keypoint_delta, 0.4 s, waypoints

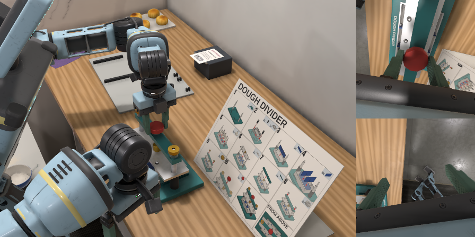R -97 731 592, 0 100 0, -65 0 -76, 110. L -70 802 1001, 0 100 0, 88 0 47, 45. Base. Camera 1789, -1 61 79, 100 1 0

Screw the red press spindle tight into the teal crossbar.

R500500500 L500501501513499508487500493 B500500500
